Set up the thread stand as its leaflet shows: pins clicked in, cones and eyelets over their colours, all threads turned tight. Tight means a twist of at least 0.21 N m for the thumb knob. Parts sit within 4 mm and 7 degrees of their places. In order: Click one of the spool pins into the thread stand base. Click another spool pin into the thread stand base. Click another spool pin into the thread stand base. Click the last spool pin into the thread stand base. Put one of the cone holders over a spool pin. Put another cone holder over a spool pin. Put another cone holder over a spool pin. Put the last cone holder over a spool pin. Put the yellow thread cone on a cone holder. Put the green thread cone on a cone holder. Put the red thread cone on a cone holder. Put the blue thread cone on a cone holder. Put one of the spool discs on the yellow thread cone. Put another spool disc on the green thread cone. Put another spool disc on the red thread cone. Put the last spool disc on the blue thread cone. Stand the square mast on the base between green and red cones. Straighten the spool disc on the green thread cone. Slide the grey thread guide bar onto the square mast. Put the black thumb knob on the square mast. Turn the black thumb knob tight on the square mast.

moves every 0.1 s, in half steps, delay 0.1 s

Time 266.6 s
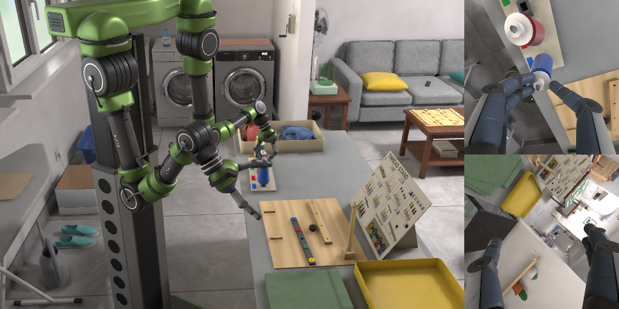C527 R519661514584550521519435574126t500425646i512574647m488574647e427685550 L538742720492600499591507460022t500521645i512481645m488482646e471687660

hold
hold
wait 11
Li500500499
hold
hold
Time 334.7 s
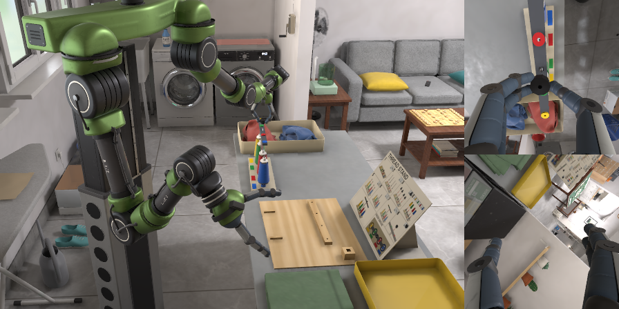C527 R522661477584550523518435574126t500425646i512574647m488574647e429685510 L536709756500600500401500516023t500520644i512480646m488479646e507651681

hold
hold
hold
hold
hold
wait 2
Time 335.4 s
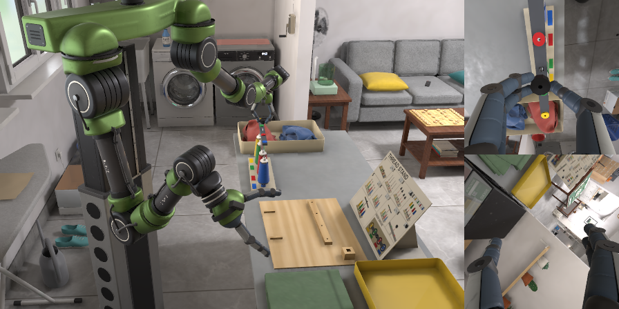C527 R522661477584550523518435574126t500425646i512574647m488574647e429685510 L536709757500600500401500516023t500520645i512480646m488480646e507650681

hold
L496496499
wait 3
L496504493
L496512489
L495518485
L495520485
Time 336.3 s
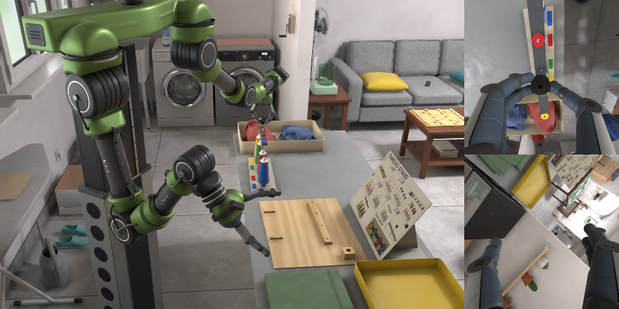C527 R522661477584550523518435574126t500425646i512574647m488574647e429685510 L536710756500600500401500516023t500520645i512480646m488480646e507651680

L496518489
L496516493
L497514499
L497514499
L497512499
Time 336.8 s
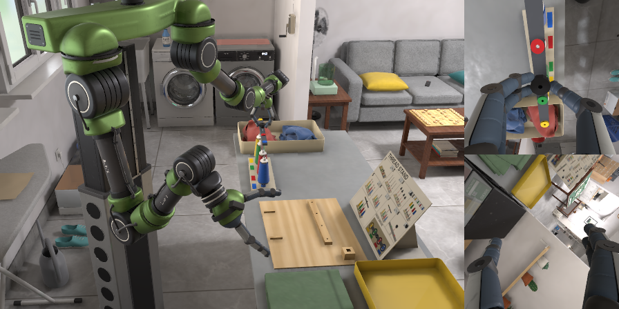C527 R522661477584550523518435574126t500425646i512574647m488574647e429685510 L536714754500600500401500516023t500520645i512480646m488480646e507653678

L497510499
hold
hold
L496500499
hold
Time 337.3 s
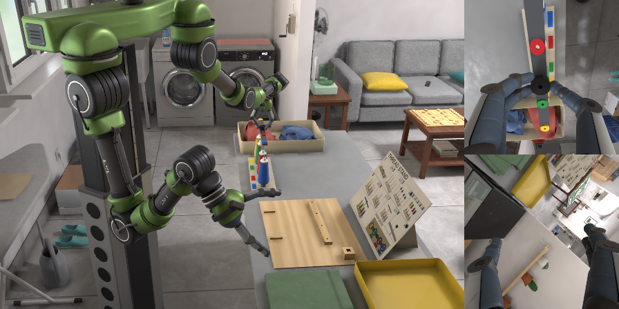C527 R522661477584550523518435574126t500425646i512574647m488574647e429685510 L536716754500600500401500516023t500520645i512480646m488480646e507653679

hold
L497500499
L497500499500520500500
L497500499500556500500
L497500499500590500500
L497500499501608502500
L497500499501614502500
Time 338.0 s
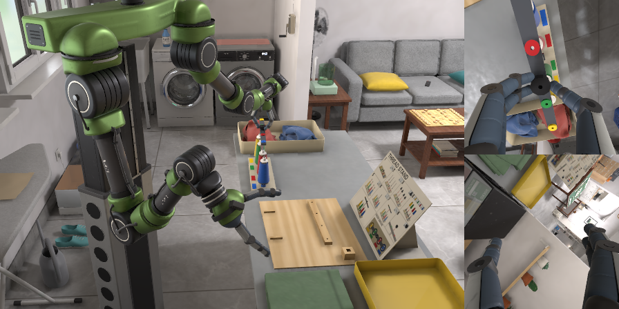C527 R522661477584550523518435574126t500425646i512574647m488574647e429685510 L536716754501600500409501540023t500520645i512480646m488480646e505658675

L497500499502616499500
L498500501502616499500
L498500501502614499500
L498500501502614499500
L497500499502614499500
